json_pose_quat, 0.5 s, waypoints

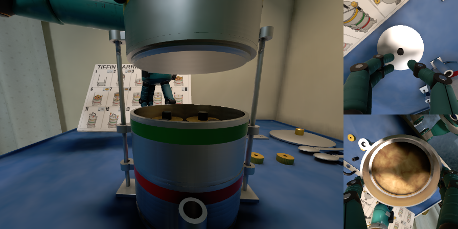R 352 54 240, 1 0 -100, -86 52 0, 126, tips 0 -77 144, 12 76 145, -12 76 145. L 504 161 84, 0 0 -100, -42 -91 0, 24, tips 0 21 145, 12 -20 147, -12 -20 146. Base. Head 16 11. Camera 190 26 152, 94 28 -18, 28 -96 0
{"right": {"position": [0.352, 0.054, 0.240], "rotation": [0.003, -0.492, 0.871, -0.001], "gripper": 0.126, "thumb": [0.000, -0.077, 0.144], "index": [0.012, 0.076, 0.145], "middle": [-0.012, 0.076, 0.145]}, "left": {"position": [0.504, 0.161, 0.084], "rotation": [0.001, 0.977, -0.215, -0.001], "gripper": 0.024, "thumb": [0.000, 0.021, 0.145], "index": [0.012, -0.020, 0.147], "middle": [-0.012, -0.020, 0.146]}, "base": [0.000, 0.000, 0.000], "head": [0.287, 0.184]}

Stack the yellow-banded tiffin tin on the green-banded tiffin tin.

{"right": {"position": [0.351, 0.054, 0.210], "rotation": [0.008, -0.491, 0.871, -0.002], "gripper": 0.121, "thumb": [0.000, -0.043, 0.152], "index": [0.012, 0.056, 0.151], "middle": [-0.012, 0.051, 0.152]}, "left": {"index": [0.012, -0.020, 0.146]}}
